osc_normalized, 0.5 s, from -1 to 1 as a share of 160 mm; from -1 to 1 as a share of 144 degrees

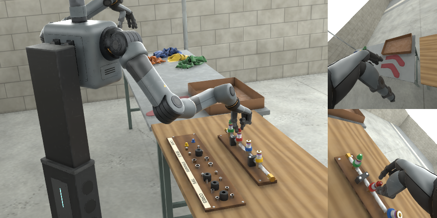R 505 -462 112, -2 0 -100, 95 -31 -2, 11, tips 17 27 124, 25 66 125, 6 43 73, -13 40 64. L 560 230 531, 0 0 -100, -100 0 0, 96, tips 17 13 122, 29 -106 123, 6 -107 125, -18 -107 121. Base. Camera -1036 -1279 841, 73 59 -34, 61 -79 -7

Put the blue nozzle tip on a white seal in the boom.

[-0.015, 0.103, 0.109, 0.000, 0.000, 0.010, 0.79, -0.001, 0.008, 0.000, 0.000, 0.000, 0.000, 0.000, 0.000, 0.000, 0.001, -0.001, 0.007, 0.000, 0.000, 0.000, 0.000, 0.000, 0.000, -1.00, 0.000, 0.000, 0.000, 0.000, 0.000, 0.000, 0.000, 0.000, 0.000, 0.000, 0.000, 0.000, 0.000, 0.000, 0.000]
